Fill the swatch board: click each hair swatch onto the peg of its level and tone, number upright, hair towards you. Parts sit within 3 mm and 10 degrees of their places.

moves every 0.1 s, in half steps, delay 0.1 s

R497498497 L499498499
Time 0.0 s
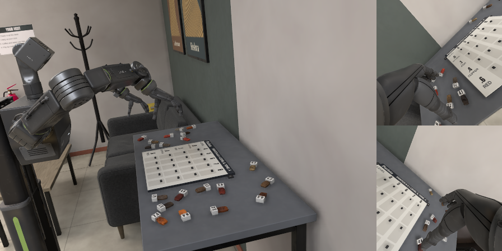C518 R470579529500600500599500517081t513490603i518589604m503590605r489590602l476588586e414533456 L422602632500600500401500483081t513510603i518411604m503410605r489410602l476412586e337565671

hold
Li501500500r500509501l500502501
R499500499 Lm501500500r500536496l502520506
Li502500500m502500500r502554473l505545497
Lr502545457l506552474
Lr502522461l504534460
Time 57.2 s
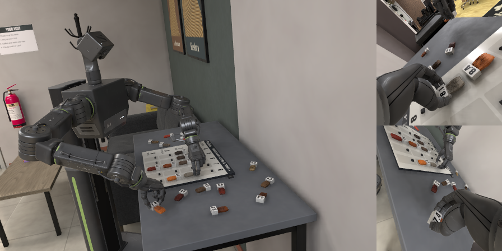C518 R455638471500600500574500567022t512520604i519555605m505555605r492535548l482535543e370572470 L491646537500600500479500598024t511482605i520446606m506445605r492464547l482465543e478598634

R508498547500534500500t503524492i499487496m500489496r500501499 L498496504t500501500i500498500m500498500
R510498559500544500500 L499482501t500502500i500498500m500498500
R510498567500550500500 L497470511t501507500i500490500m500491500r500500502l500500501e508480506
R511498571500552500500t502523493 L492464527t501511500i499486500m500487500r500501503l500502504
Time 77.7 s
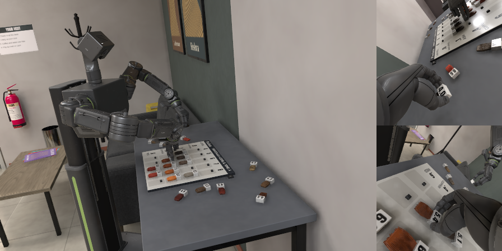C518 R463646580500600500477500597022t511520604i520555605m505555605r492536547l482535543e433578500 L476638671500600500439500580022t513479604i519444605m507445606r492466550l482466545e408556722

R497498497t503523493i498490497m500488495 L506498483500492500500t502471489i499514495r500499498l500499498
R497502497t501508498i499496499m500496498 L519498464500486500500t502473490i499513496m498516493
Rt500499500i500501500m500501500 L531498436500476500500t502474491i499512496m498515493
R497500497t500499500i501501500 L541500414500466500500t502475491r500499499
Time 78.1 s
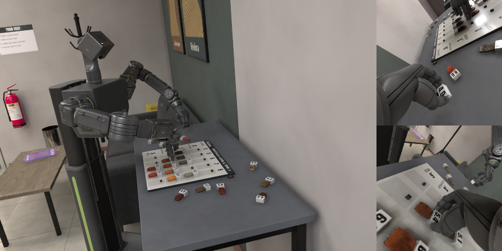C518 R463646580500600500477500597023t511520604i520555605m506555605r492536547l482535543e433578500 L477638669499600500437500577022t513479604i520444605m506445606r492466548l482465543e411555722

R497488497t500498500i501502500m500502500 L549500388500454500500t501476492i499511497m500514494
R496478498t500498500i500502500m500502500 L553498371500444497500m501513494
R496472498t500495500i500506500m500506500r500499501l500500501 L550494365500442494500t501477492r499499499
R499472499t501491500i500511500m500511500l501498502 L540492372499442493500
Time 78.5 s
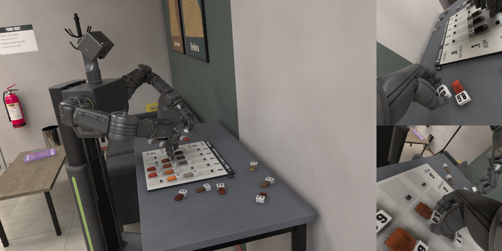C518 R463645580500600500477500597028t511517604i521558605m505558605r492536547l482535543e433577499 L484639653497600501421497561022t513480604i520444605m504445605r492465547l482465543e425564721

R499472499t501490500i500513500m500513500r500498505l500498504e500478497 L528492391497450494500
R497470500t501493500i500509500m500509500r500499504l500499503 L515494413499458496500
R497474500l500500502 L507496439500472497500
R497480500t501499500r500501503l500501503 L502496460500482497500
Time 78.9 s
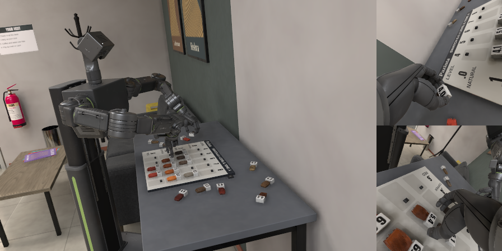C518 R463640580500600500477500597050t512508604i520570605m505570605r492534551l482533546e433574499 L490638634500600500407500536023t513480604i520445605m506445605r491464547l482465543e445578713

L497498479499490499500
Rr500500503 L496498490
hold
Rr500499502l501499501
